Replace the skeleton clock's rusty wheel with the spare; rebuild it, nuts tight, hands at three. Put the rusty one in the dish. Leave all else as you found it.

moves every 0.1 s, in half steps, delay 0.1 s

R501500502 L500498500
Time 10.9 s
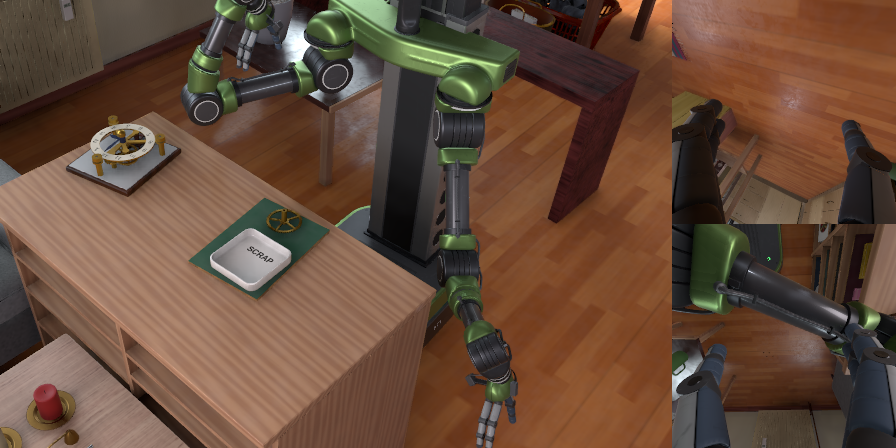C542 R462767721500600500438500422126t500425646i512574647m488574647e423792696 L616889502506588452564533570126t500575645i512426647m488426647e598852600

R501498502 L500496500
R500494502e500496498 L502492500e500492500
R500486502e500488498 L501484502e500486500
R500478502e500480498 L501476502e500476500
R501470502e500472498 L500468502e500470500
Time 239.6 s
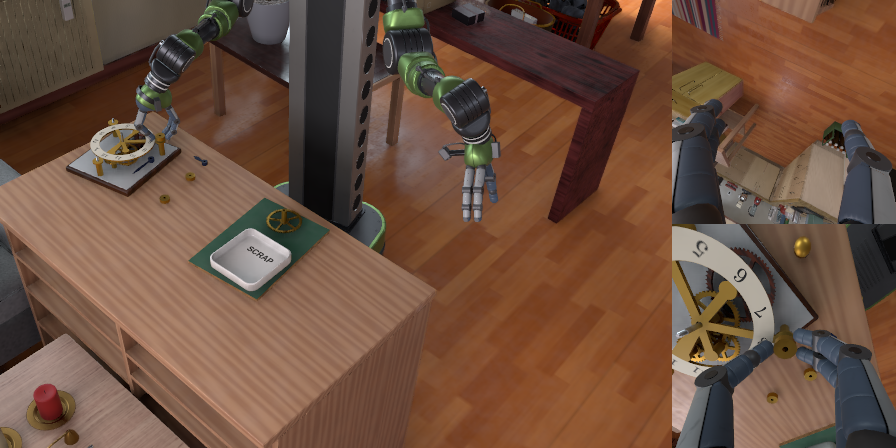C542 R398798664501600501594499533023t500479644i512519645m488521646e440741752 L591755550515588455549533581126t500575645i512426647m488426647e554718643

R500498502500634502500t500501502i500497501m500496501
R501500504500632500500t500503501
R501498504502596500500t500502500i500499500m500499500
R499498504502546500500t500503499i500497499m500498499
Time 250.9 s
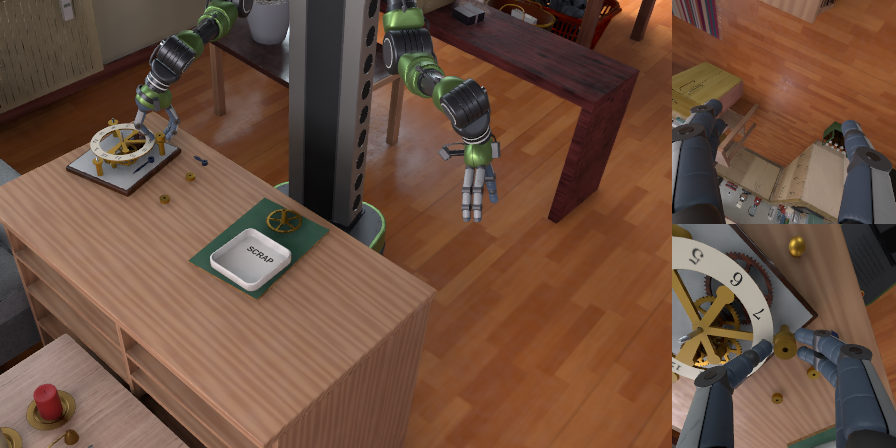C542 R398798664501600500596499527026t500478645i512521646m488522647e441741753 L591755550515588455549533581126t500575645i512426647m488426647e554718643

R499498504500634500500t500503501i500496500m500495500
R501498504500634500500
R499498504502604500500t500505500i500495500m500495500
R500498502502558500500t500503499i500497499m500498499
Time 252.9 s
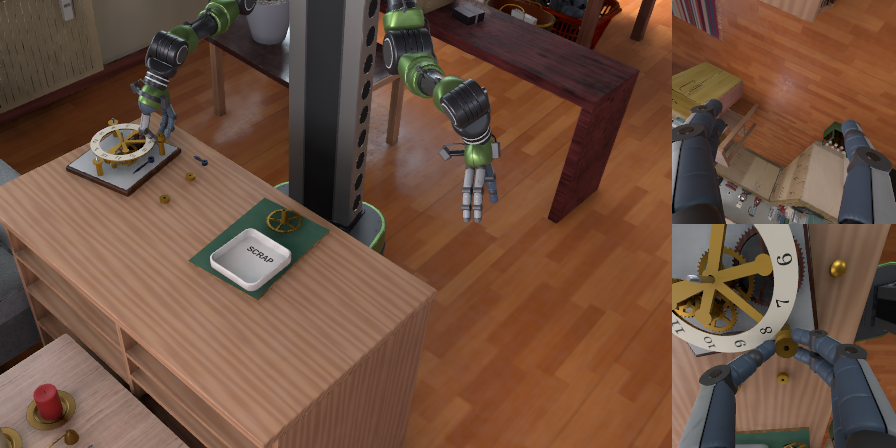C542 R398797663500600500558500581017t500483644i512517646m488517646e442741757 L591755550515588455549533581126t500575645i512426647m488426647e554718643

R499498504500520500500t500499500i500501500m500501500
R499500504500560498500t500498500i500502500m500502500
R499500504500596498500t500497500i500503500m500503500
R499500504500620500500t500495500i500505500m500505500
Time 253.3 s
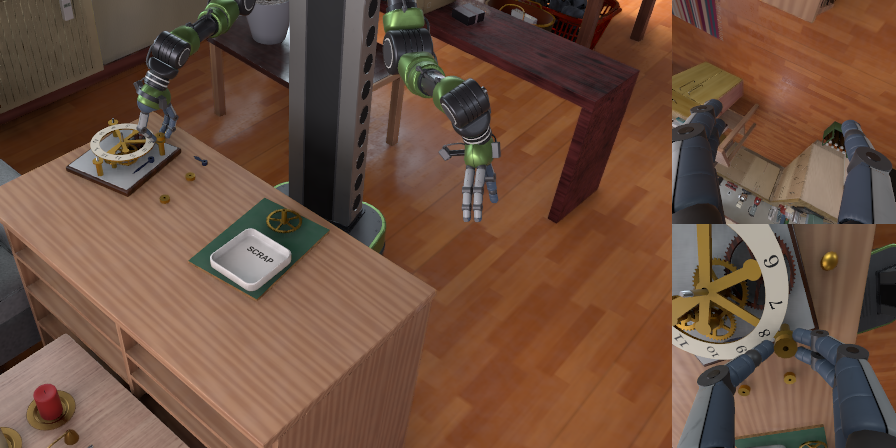C542 R398797664501600501574499567021t500480645i512518646m488519647e442741756 L591754550515588455549533581126t500575645i512426647m488426647e554718643

R497498503500630502500t500495500
R498498501500634502500i500503500
R500498502500634502500t500504501i500495500m500495500
R500498502502634500500t500504501i500495500m500495500
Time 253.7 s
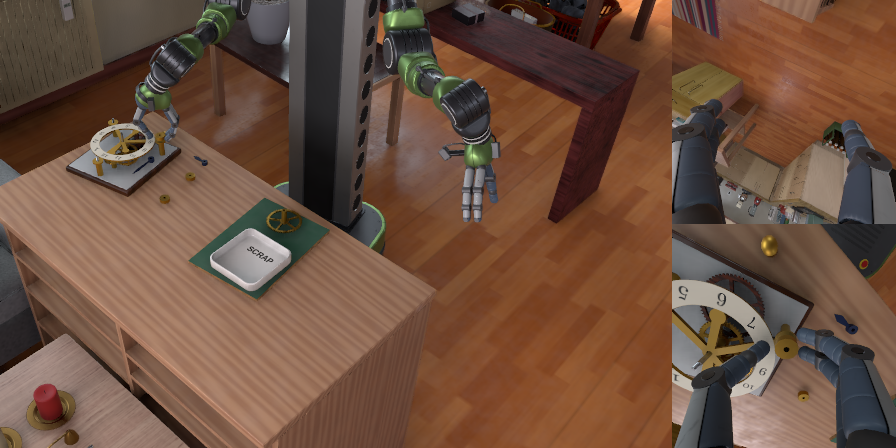C542 R398798664501600500600499494030t500475645i512523647m488523647e439741748 L591755550515588455549533581126t500575645i512426647m488426647e554718643

R499498504502620500500t500504500i500495500m500495500
R499498504502576500500i500499500m500499500
R500498502500520500500t500506498i500496499m500496499
R500500502500452498500t500511496i500491497m500491497
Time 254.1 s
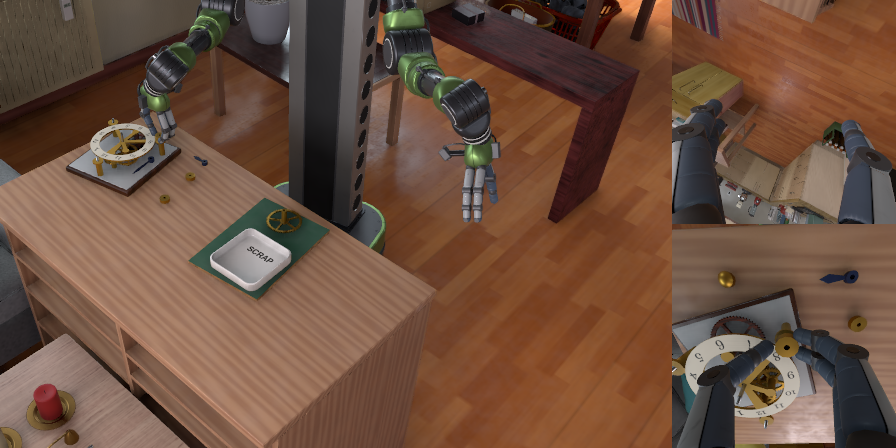C542 R398797664500600500578500437022t500480645i512519647m488519647e436739736 L591755550515588455549533581126t500575645i512426647m488426647e554718643

R498500501500404498500t500516494i500487495m500487495
R498498501500376498500t500510496i500490496m500491497
R500498502500368500500
R500498502498366500500t500510496i500490496m500491497
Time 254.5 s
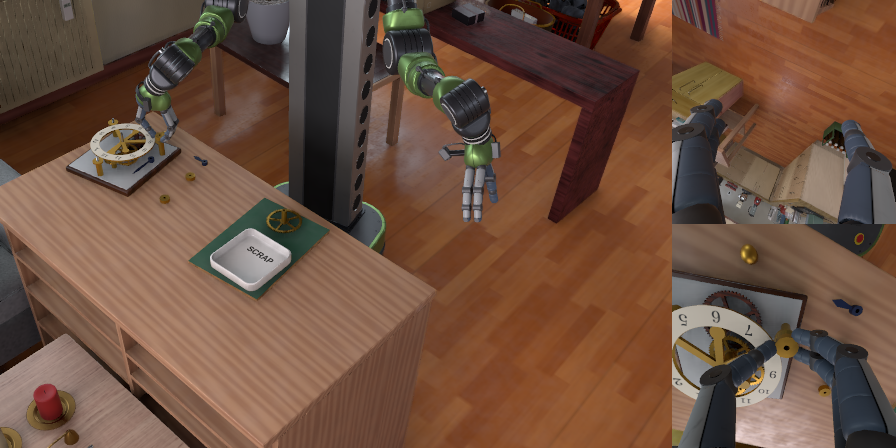C542 R398798664501600501599499487015t500484644i512517646m488517646e438740743 L591755550515588455549533581126t500575645i512426647m488426647e554718644

R501498502498366500500t500512495i500489496m500490496
R501498502498370500500i500489496
R501498502498382501500t500510496i500492497m500492497
R500498502496420501500t500503499i500498499m500498499
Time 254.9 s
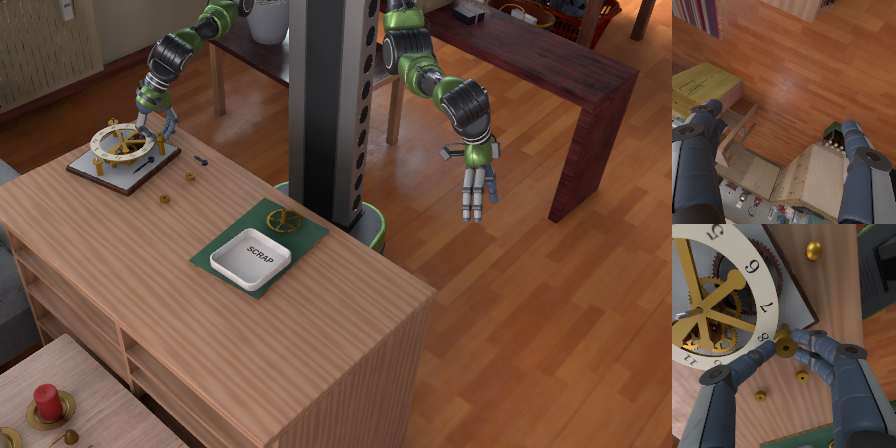C542 R398797663501600502577498563015t500484644i512516646m488516646e441741754 L591755550515588455549533581126t500575645i512426647m488426647e554718643

R499498504496468501500t500499500i500501500m500501500
R499498506498530500500t500498500i500502500m500502500
R499498506500580498500t500497500i500503500m500503500
R497500503500614498500t500497500i500505500m500504500
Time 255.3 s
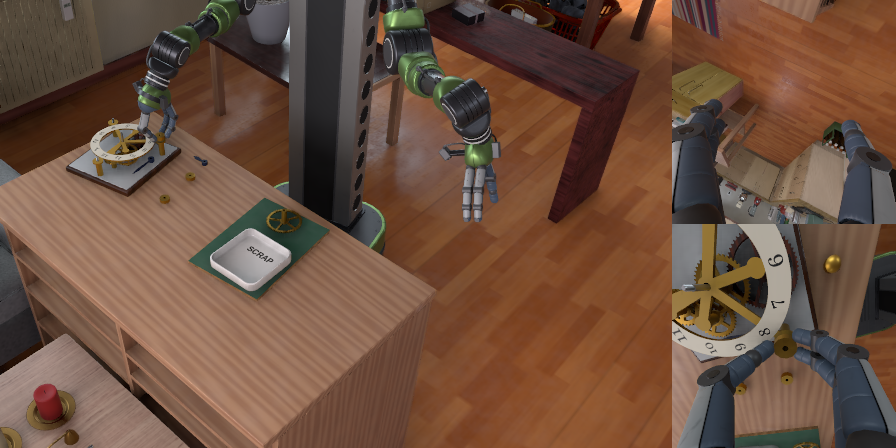C542 R398797663500600500565500576019t500481644i512517646m488518646e442741757 L591755550515588455549533581126t500575645i512426647m488426647e554718643

R497500503500628500500i500504500
R498498501500632502500t500499500
R500496502500634502500t500500501i500499501m500499501
R500498502500634502500t500503501i500496501m500496501
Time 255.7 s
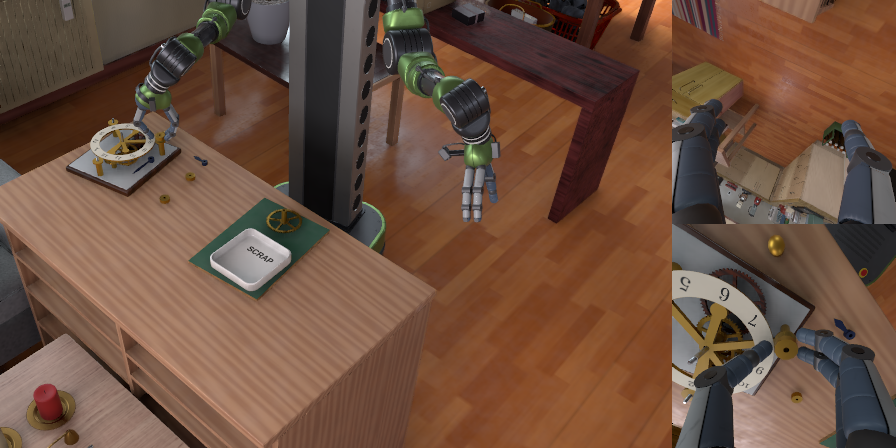C542 R398797664501600500600499502026t500478644i512522646m488521646e440741749 L590755550515588455549533581126t500575645i512426647m488426647e554718643

R500498502500630502500
R500498502502594500500t500502500i500498500m500499500
Rt500502499i500498499m500497499
R499500504500478498500t500507497i500494497m500493497
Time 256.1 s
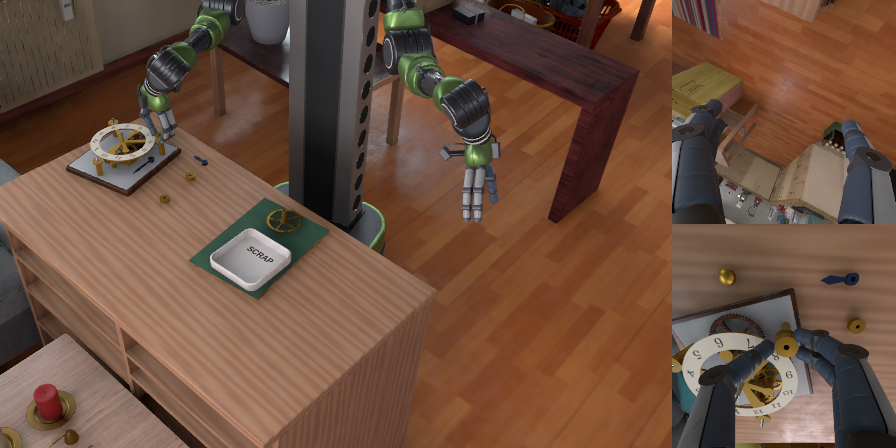C542 R398797664500600500578500437020t500481645i512519647m488519647e436739737 L591755550515588455549533581126t500575645i512426647m488426647e554718643

R500500502500420498500t500513495i500489496m500488496
R500498502500382500500t500510496i500491497m500491497
R500498502500370500500
R500498502500366500500t500510496i500491497m500491497
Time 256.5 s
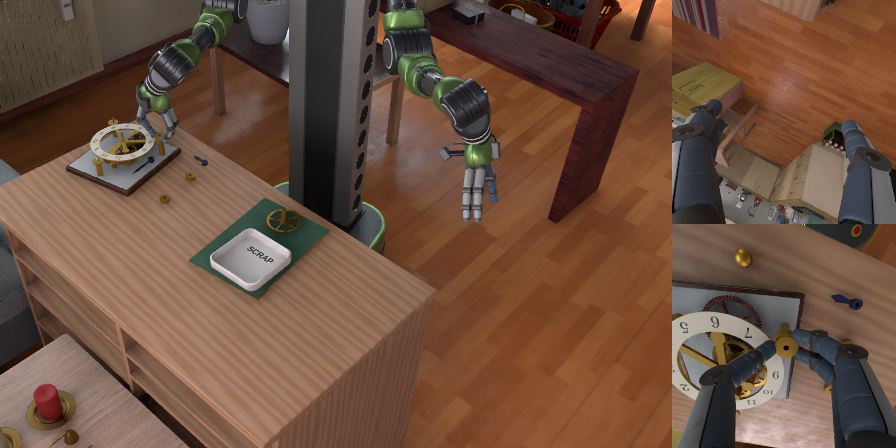C542 R398798664501600500595499469015t500484644i512517646m488516646e438740742 L591755550515588455549533581126t500575645i512426647m488426647e554718644

R500498502500366500500t500512495i500490496m500490496
R500498502498368500500
R501498502498372500500t500514494i500489496m500489496
R500498502496402501500
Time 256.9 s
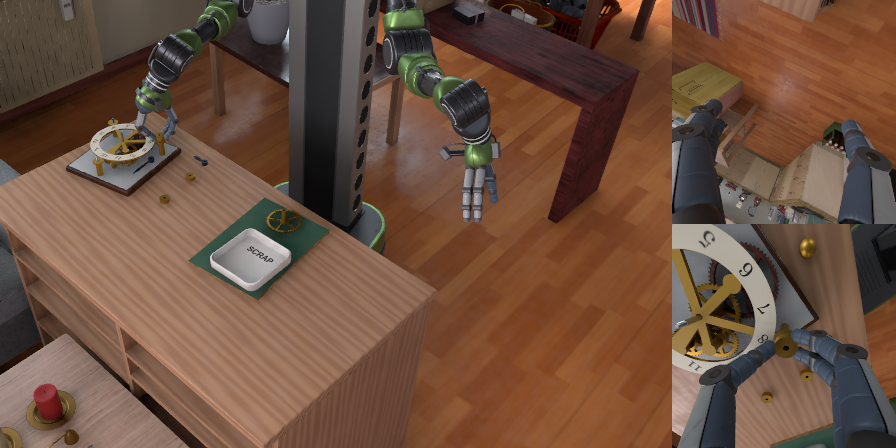C542 R398798663501600502587498549015t500484644i512516646m488516646e441741753 L591755550515588455549533581126t500575645i512426647m488426647e554718643

R499498504496444501500
hold
hold
hold
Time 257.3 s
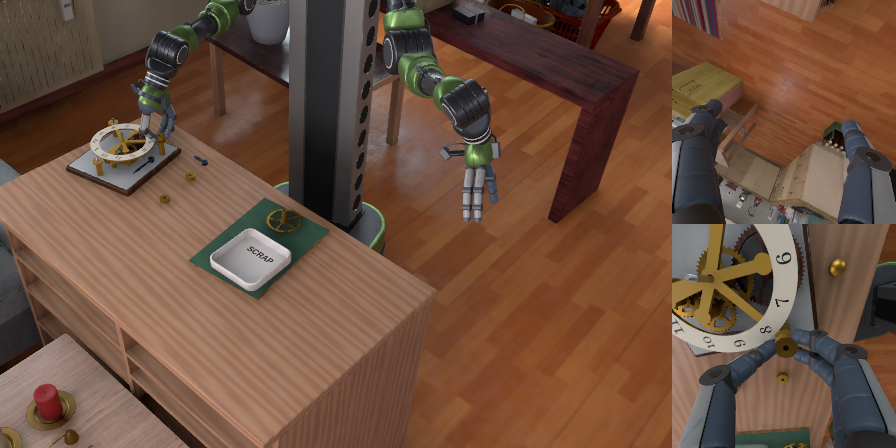C542 R398797663500600500558500581015t500484644i512516646m488516646e442741757 L591755550515588455549533581126t500575645i512426647m488426647e554718643

Rt500513495
Rt500506498i500495499m500495499
R499496504500508500500t500499500i500501500m500501500
R499498506500544500500t500498500i500502500m500502500
R497498505500584500500t500498500i500503500m500503500
R497498505500614500500t500497500i500504500m500504500
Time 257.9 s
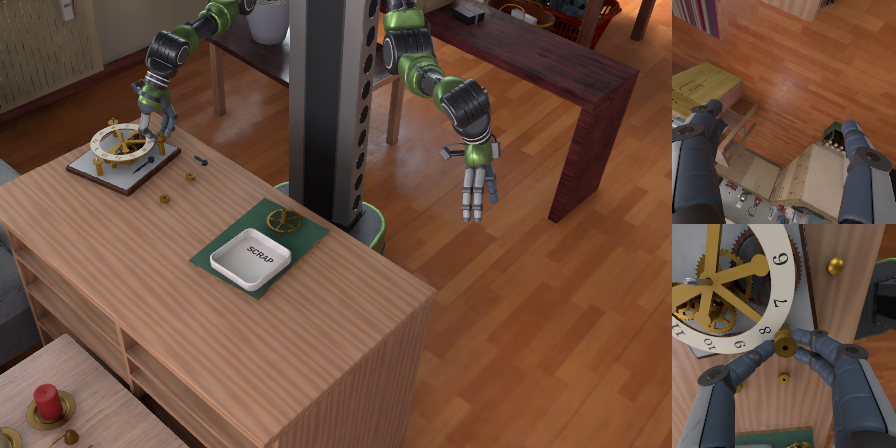C542 R398797663500600500565500576018t500482644i512517646m488517646e442741757 L591755550515588455549533581126t500575645i512426647m488426647e554718643

R497498503500626500500
R500498502500632502500
R500498500500634502500t500500501i500499500m500498500
R500498502500634502500t500502501i500496500m500496500
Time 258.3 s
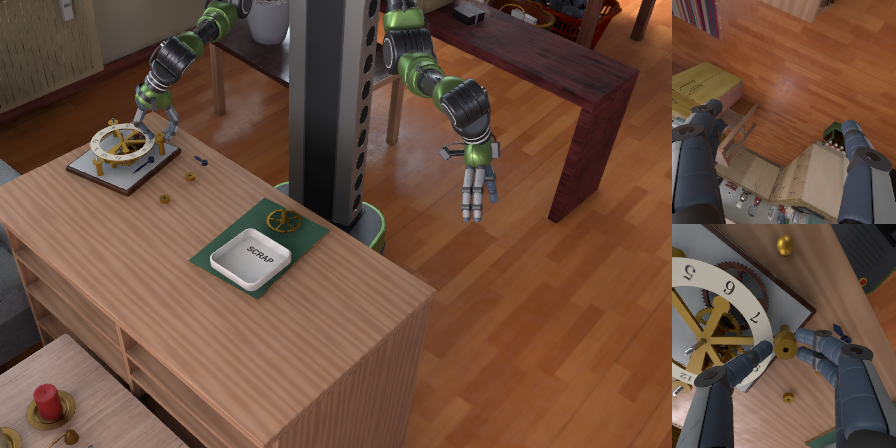C542 R398797664501600500597499523024t500479644i512520646m488521646e440741749 L591755550515588455549533581126t500575645i512426647m488426647e554718643

R500498502500630500500t500503501i500496501
R499498504502596500500t500504500m500497500
R497498503502548500500t500502499i500500499m500498499
R498498501500478498500t500507497i500496498m500494498
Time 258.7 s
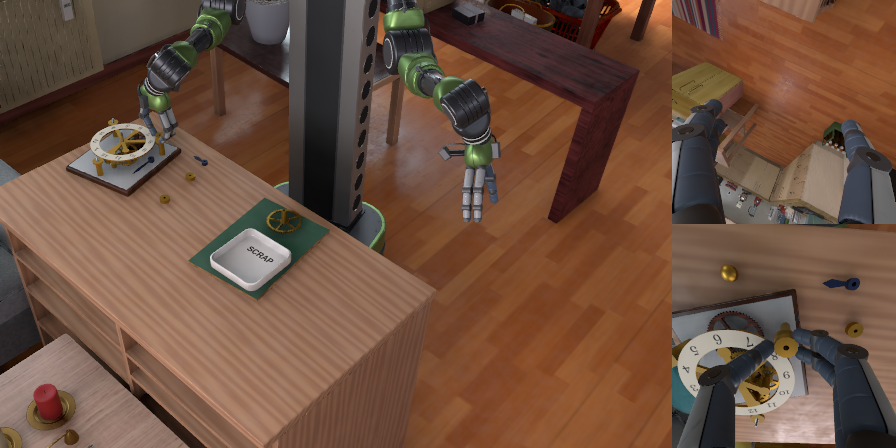C542 R398797664500600499580500440020t500481645i512518647m488519647e436739737 L591755550515588455549533581126t500575645i512426647m488426647e554718643

R498500501500420498500t500512495i500491496m500489496
R500498502500382498500t500512495i500490496m500489496
R500498500500370500500t500507497i500493497m500492497
R500498500500366500500t500509496i500492497m500491497
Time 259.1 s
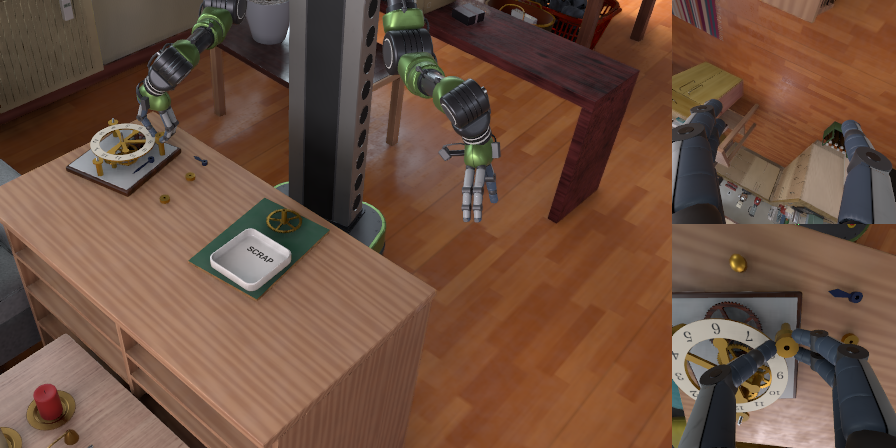C542 R398797664501600500595499469015t500484644i512517646m488517646e438740742 L591755550515588455549533581126t500575645i512426647m488426647e554718644

R500498502498366500500t500511496i500491497m500490497
R501498502498370500500t500512495
R501498502498374500500t500513495i500490497m500488496
R500496502498402501500
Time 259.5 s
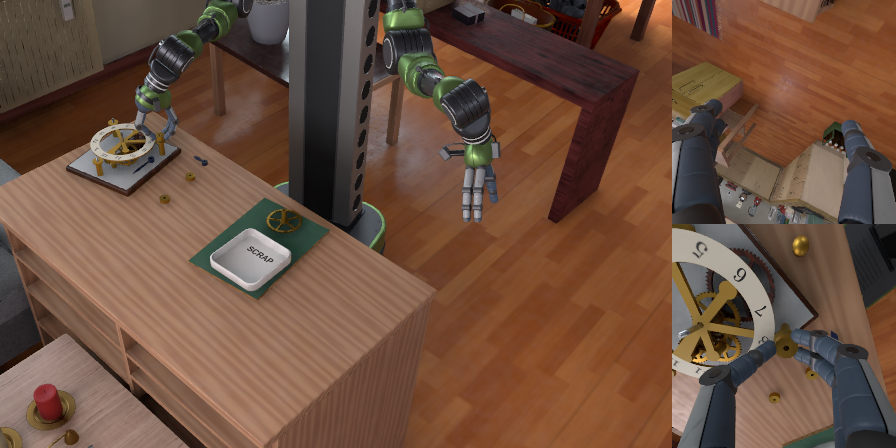C542 R398797663501600501592499540015t500484644i512516645m488517646e441741753 L591755550515588455549533581126t500575645i512426647m488426647e554718643

R499494504496444501500
R499494504
R499494504
hold
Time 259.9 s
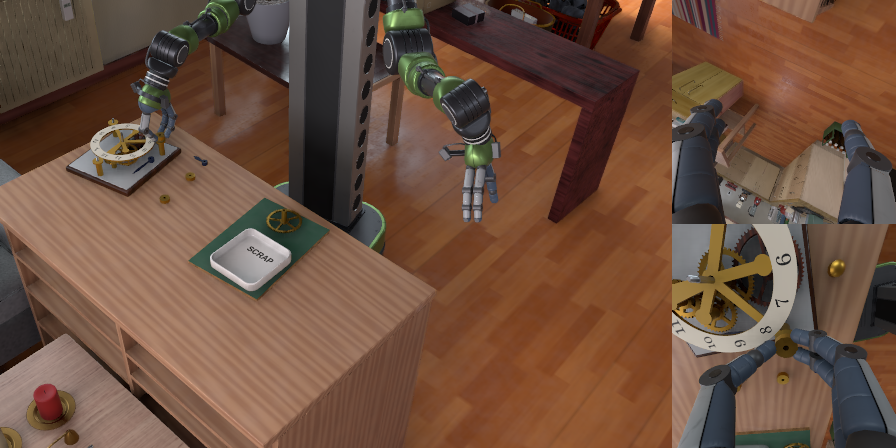C542 R398797663499600500558500581015t500484644i512516646m488516646e442741757 L591755550515588455549533581126t500575645i512426647m488426647e554718643

hold
R499496504t500510497i500493498m500492498
R499498504500510498500t500503499i500498499m500498499
R499500504500544498500t500499500i500501500m500501500
R499500506500584498500t500498500i500502500m500502500
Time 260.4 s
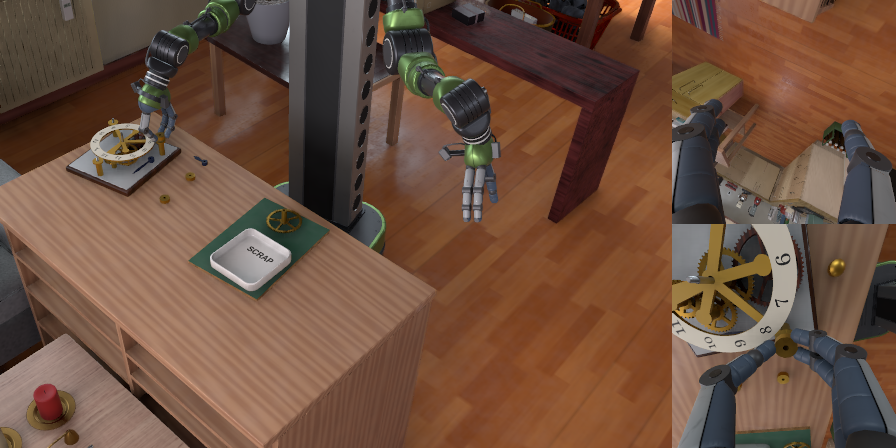C542 R398797663500600500561500579017t500483644i512516646m488517646e442741757 L591755550515588455549533581126t500575645i512426647m488426647e554718643

R499500506500614500500t500497500i500504500m500503500
R497498503500628502500t500497500i500504500m500504500
R498498501500632502500t500498499
R498498501500634502500t500500501i500499501m500498501
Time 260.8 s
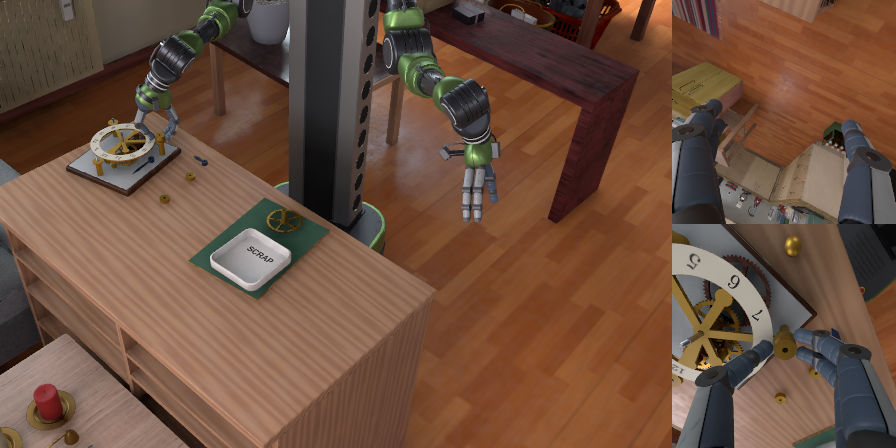C542 R398797664501600500597499523024t500479645i512520646m488521646e440741752 L591755550515588455549533581126t500575645i512426647m488426647e554718643

R500498502500634500500t500502501i500496500m500496500
R499498504500630500500i500496500m500495500
R500498502502594500500t500504500i500499500
Rt500502499i500498499m500497499
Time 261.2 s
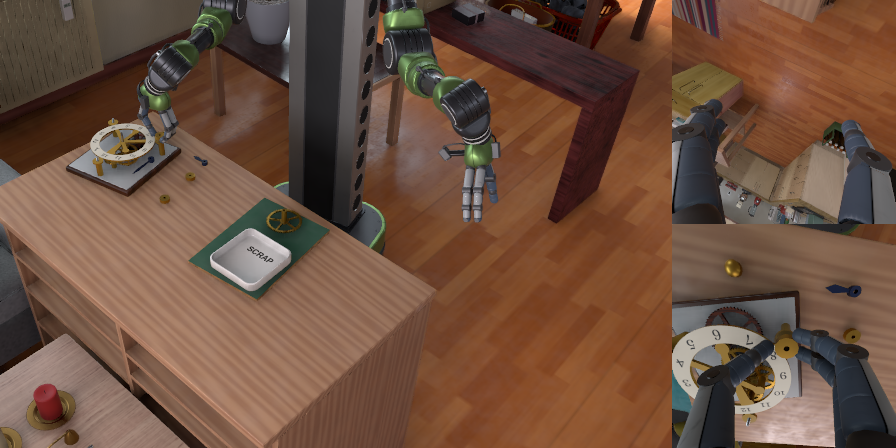C542 R398797664500600499584499445021t500480645i512518647m488519647e437740740 L591755550515588455549533581126t500575645i512426647m488426647e554718643

R498498501500478498500t500507497i500493498m500492497
R498498501500420498500t500513494i500488495m500488495
R498498501500382498500t500514494i500487495m500487495
R498498500500370500500i500486495
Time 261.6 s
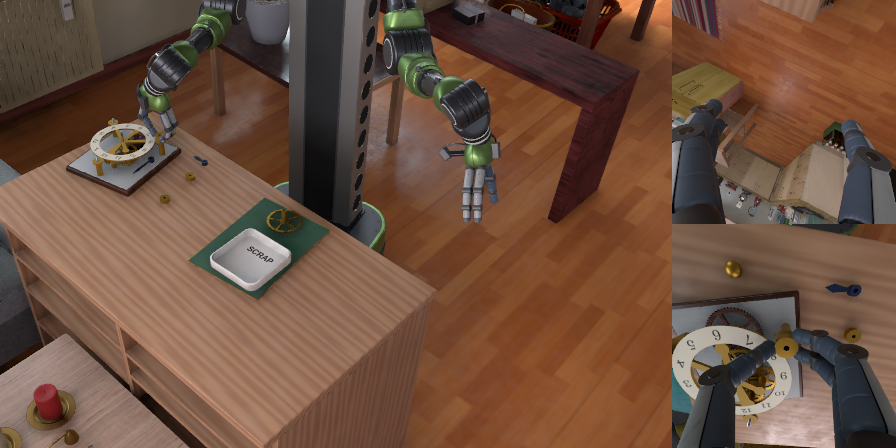C542 R398797664501600500592500460017t500483644i512517646m488517646e437740739 L591755550515588455549533581126t500575645i512426647m488426647e554718644

R500498500498366500500
R500498502498366500500i500487496
R500498502498368500500t500513495i500488496
R500498502498374500500
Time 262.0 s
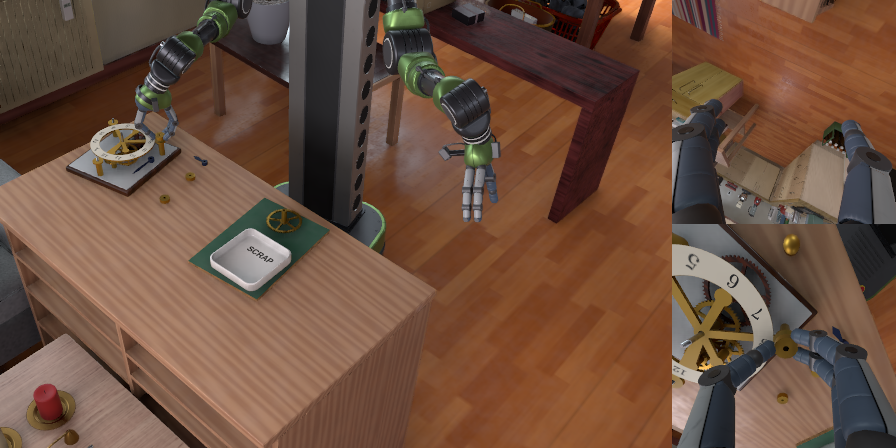C542 R398797664501600501595499530016t500483644i512516646m488516646e440741751 L591755550515588455549533581126t500575645i512426647m488426647e554718643

R500496502496402501500
R500494502496444501500
R500492502
hold
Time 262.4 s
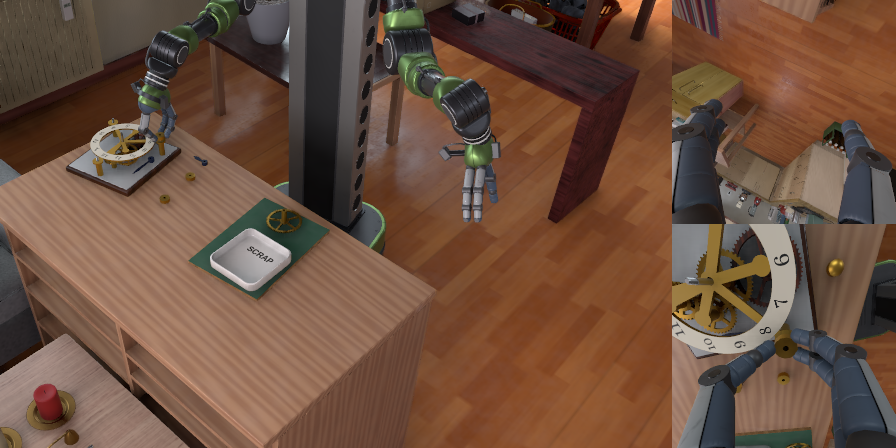C542 R398797663500600501559499581016t500483644i512516646m488516646e442741757 L591755550515588455549533581126t500575645i512426647m488426647e554718643

hold
hold
R499494504t500513495m500490497
R499496504t500506498i500494498m500495499
R499498504500508500500t500499500i500501500m500500499
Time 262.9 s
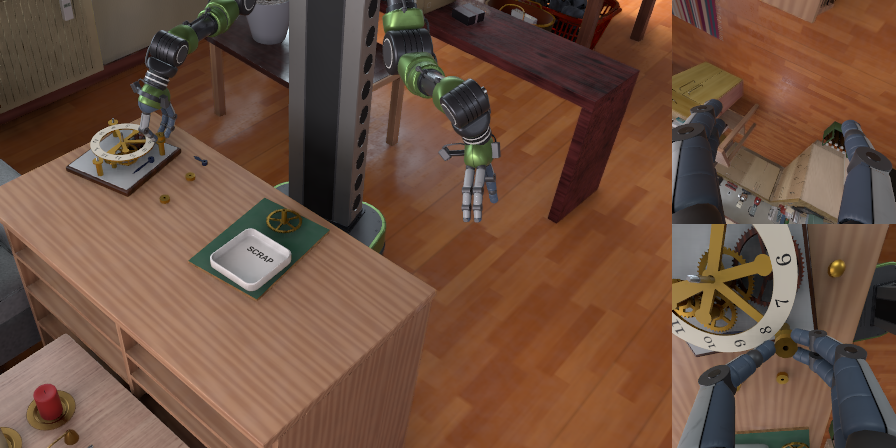C542 R398797663500600500558500581016t500483644i512516646m488516646e442741757 L591755550515588455549533581126t500575645i512426647m488426647e554718643

R499498504500544500500t500498500i500502500m500502500
R499500504500584500500t500498500i500503500m500503500
R499500504500614500500t500497500i500504500m500504500
R497500503500626500500
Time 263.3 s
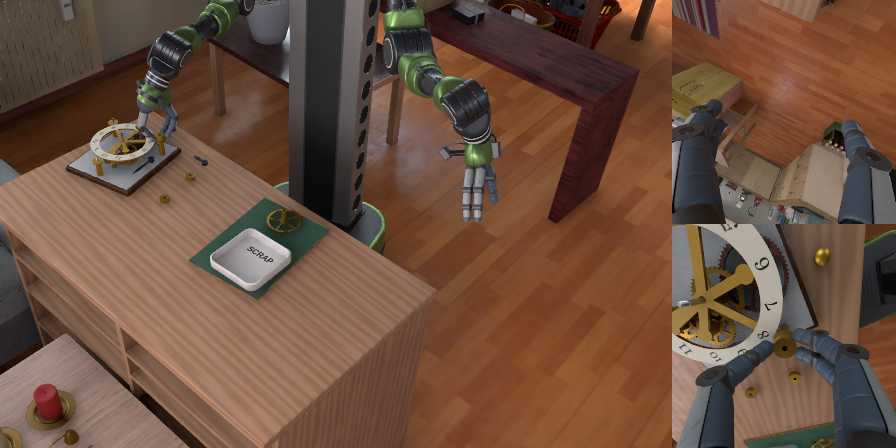C542 R398797664501600501581499559022t500480644i512519646m488519646e442741756 L591754550515588455549533581126t500575645i512426647m488426647e554718643

R498498501500632502500i500504500m500503500
R498498501500634502500t500500501i500498500m500498500
R500498502500634502500t500503501i500496500m500496500
R499498504500630500500
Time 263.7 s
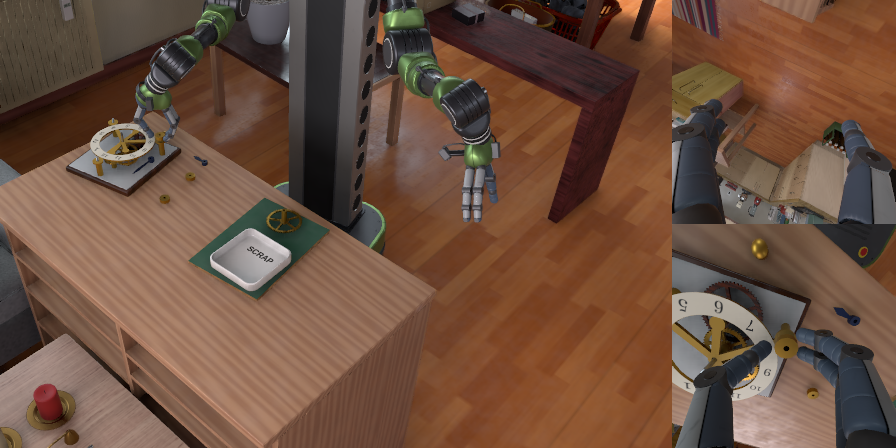C542 R398797664500600500598500481025t500478645i512521646m488521646e439740746 L591755550515588455549533581126t500575645i512426647m488426647e554718643

R499498504502594500500t500504500i500496500m500496500
R499498504t500502499i500498499m500498499
R500500502500478498500t500507497i500494498m500494498
R500500502500420498500t500512495i500489496m500490496
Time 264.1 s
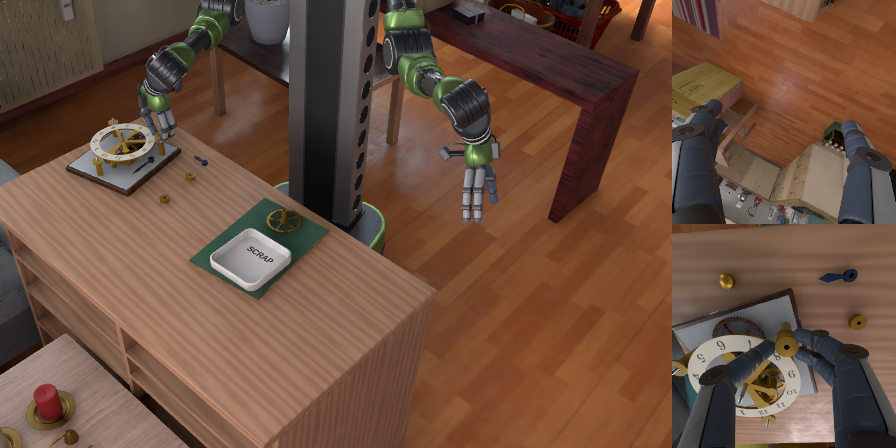C542 R398797664499600500577500436020t500482645i512518647m488518647e436739736 L591755550515588455549533581126t500575645i512426647m488426647e554718643

R500500502500382498500t500512495i500489496m500490496
R500498502500370500500t500508497i500492497m500493498
R500498502498366500500t500509497i500491497m500492498
R500498502498366500500t500511495i500490496m500491497
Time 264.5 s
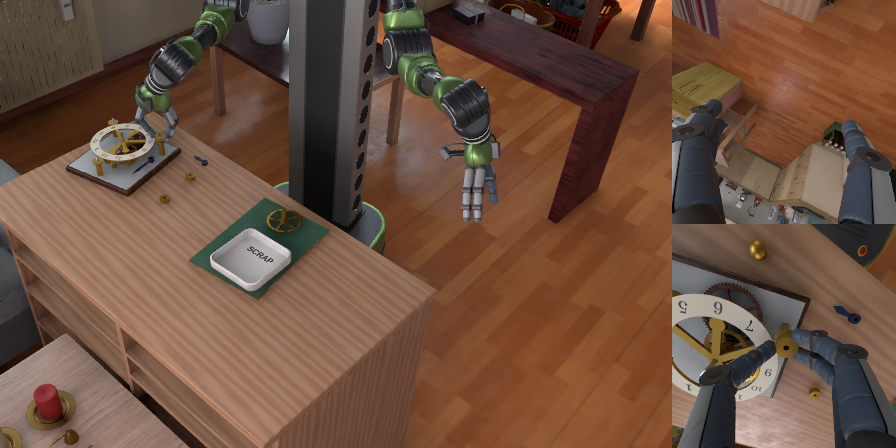C542 R398797664501600501600499499015t500484644i512517646m488516646e439740745 L591755550515588455549533581126t500575645i512426647m488426647e554718644

R500498502498368500500t500512495m500490496
R501498502498372500500t500514495i500488496m500489496
R500496502498402501500
R499494504498444501500
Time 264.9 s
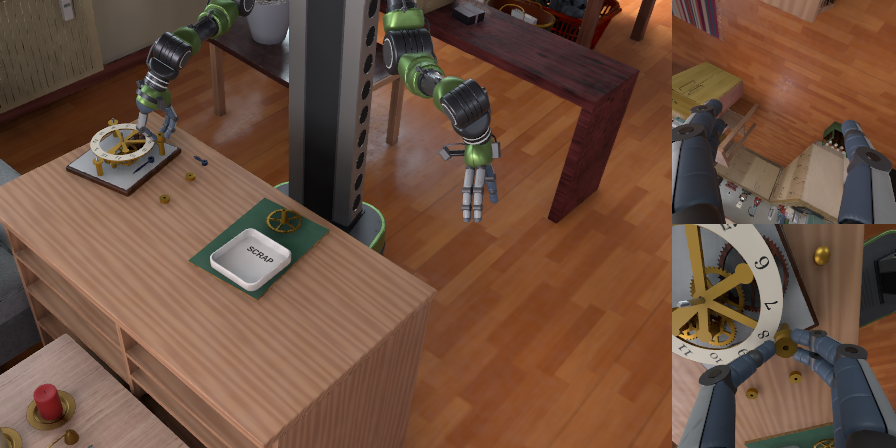C542 R398797663501600502576498565015t500484644i512516646m488516646e441741755 L591755550515588455549533581126t500575645i512426647m488426647e554718643

R499494504
hold
hold
hold
Rt500513494i500490496
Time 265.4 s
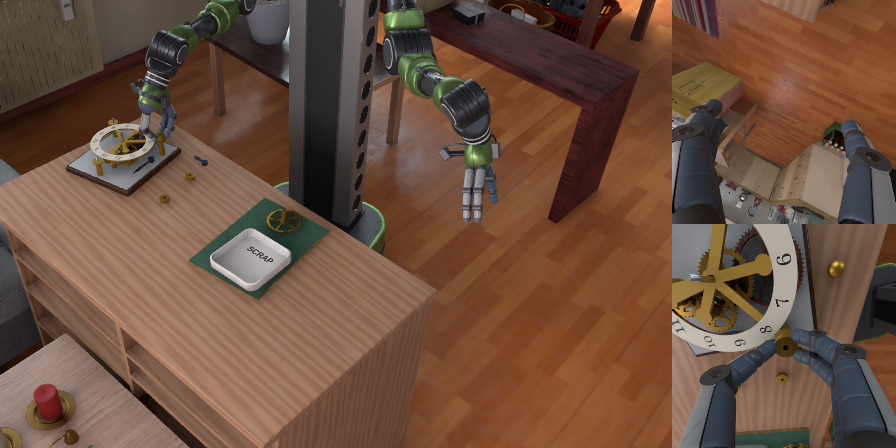C542 R398797663500600501558499581015t500484644i512516646m488516646e442741757 L591755550515588455549533581126t500575645i512426647m488426647e554718643

R499498504t500506497i500495498m500495498
R499500504498508500500t500499500i500501500m500501500
R499500506498544500500t500499500i500502500m500502500
R499500506500584498500t500498500i500503500m500503500
R497500503500614500500t500497500i500504500m500504500
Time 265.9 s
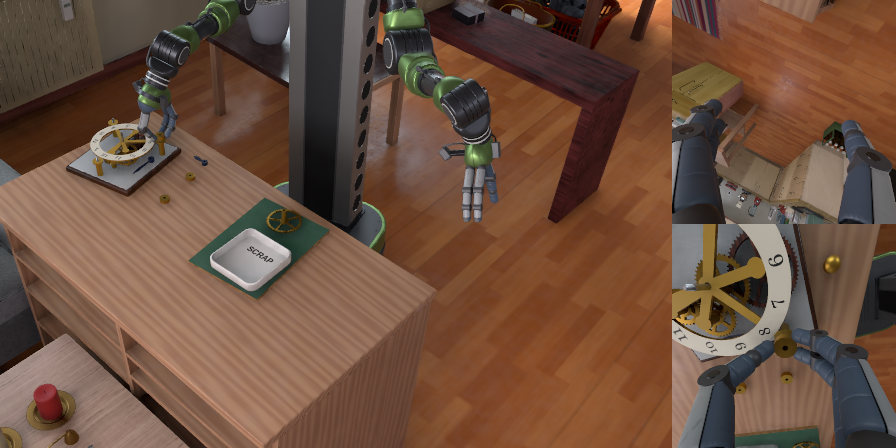C542 R398797663500600500565500576018t500482644i512517646m488517646e442741757 L591755550515588455549533581126t500575645i512426647m488426647e554718643

R497500503500626500500t500496500i500505500m500505500
R498498501500632502500t500495500i500505500
R498496501500634502500t500500501i500498501m500499501
R500496502500634502500t500503501m500497501
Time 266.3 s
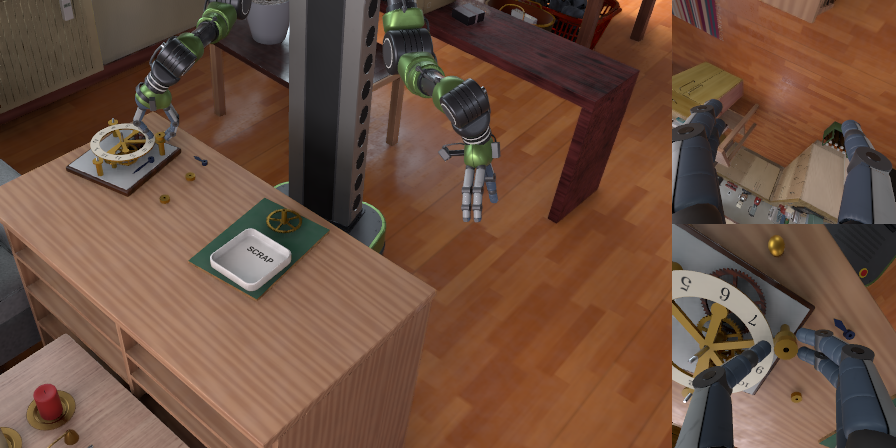C542 R398797664501600500599499513028t500477645i512522646m488522646e440741749 L590755550515588455549533581126t500575645i512426647m488426647e554718643

R499498504500630500500i500495500m500496500
R499498504500596500500t500504500i500496500m500495500
R500498502502546500500t500502499i500497499m500498499
R500498502502478500500t500506498i500494498m500494498
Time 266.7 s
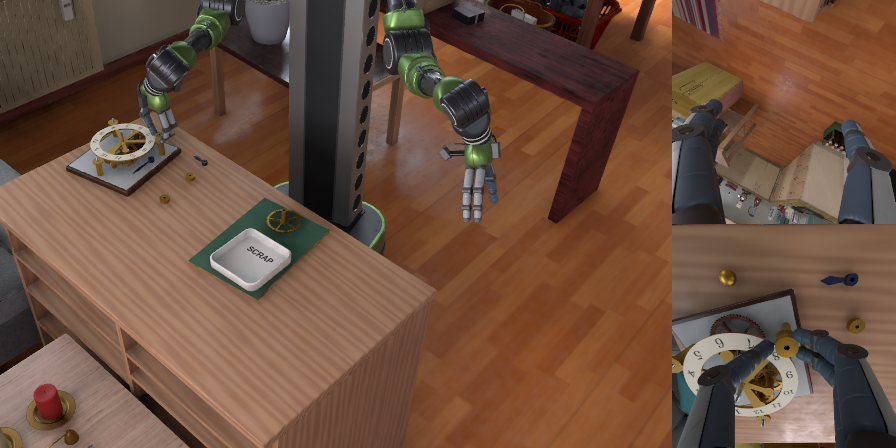C542 R398797664500600499578500437021t500481645i512518647m488520647e436739737 L591755550515588455549533581126t500575645i512426647m488426647e554718643

R498500501500420498500t500511495i500490496m500490496
R498500501500384498500t500514494i500487495m500487495
R498498501500370498500
R500498500498366500500m500487496
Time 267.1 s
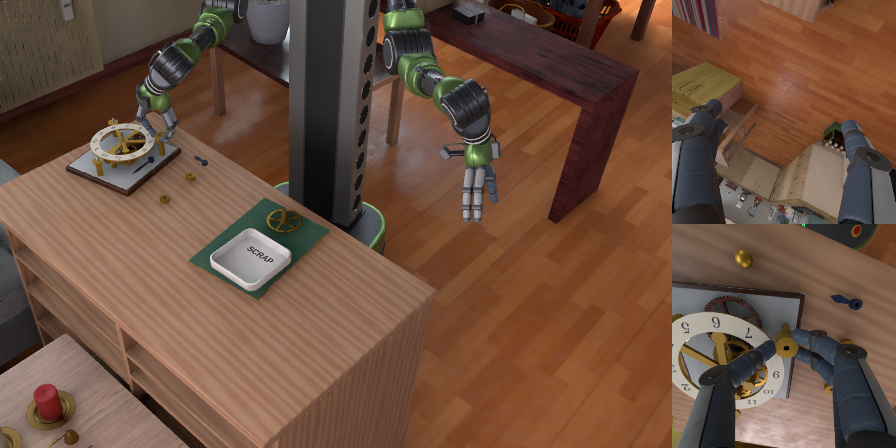C542 R398797664501600501598499479016t500484644i512516646m488518646e438740742 L591755550515588455549533581126t500575645i512426647m488426647e554718644

R500498502498364500500
R500498502498368501500
R500498502498372501500t500513495
R500496502496402501500
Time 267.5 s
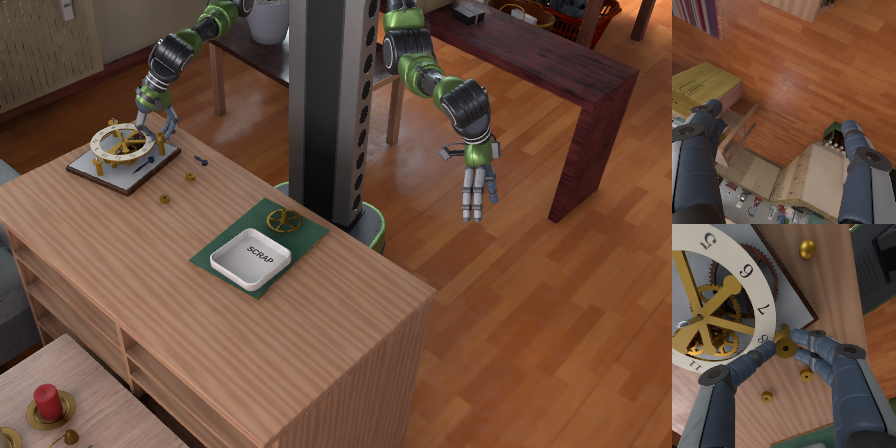C542 R398797663501600502582499557015t500484644i512515646m488517646e441741753 L591755550515588455549533581126t500575645i512426647m488426647e554718643

R500494502496444499500
hold
hold
hold
